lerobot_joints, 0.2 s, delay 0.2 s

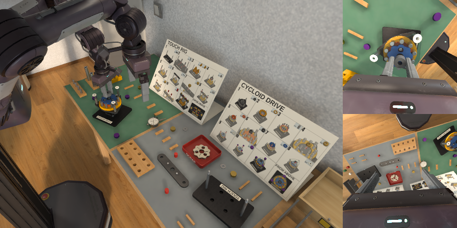R joints -31 146 46 95 -83 45 135, 485 -243 399, 0 0 -100, 0 100 0, 110. L joints 109 30 -120 110 -66 8 -68, 439 116 142, 1 1 -100, -83 -56 -1, 29. Torso joints 782. Base. Camera 297 -854 869, 33 65 -68, 89 -45 0
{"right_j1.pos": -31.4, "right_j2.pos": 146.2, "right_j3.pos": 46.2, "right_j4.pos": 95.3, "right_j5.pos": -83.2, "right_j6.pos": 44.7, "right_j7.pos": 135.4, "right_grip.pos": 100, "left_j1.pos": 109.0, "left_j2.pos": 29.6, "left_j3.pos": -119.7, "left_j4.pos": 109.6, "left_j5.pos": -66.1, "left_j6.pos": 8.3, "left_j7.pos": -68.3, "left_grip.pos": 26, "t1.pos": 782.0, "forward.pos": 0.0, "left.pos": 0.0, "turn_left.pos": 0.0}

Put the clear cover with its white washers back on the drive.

{"right_j1.pos": -31.4, "right_j2.pos": 146.1, "right_j3.pos": 46.2, "right_j4.pos": 95.4, "right_j5.pos": -83.1, "right_j6.pos": 44.6, "right_j7.pos": 135.5, "right_grip.pos": 100, "left_j1.pos": 108.0, "left_j2.pos": 28.9, "left_j3.pos": -121.2, "left_j4.pos": 108.9, "left_j5.pos": -64.2, "left_j6.pos": 7.1, "left_j7.pos": -68.3, "left_grip.pos": 0, "t1.pos": 782.6, "forward.pos": -0.2, "left.pos": 0.0, "turn_left.pos": 0.0}
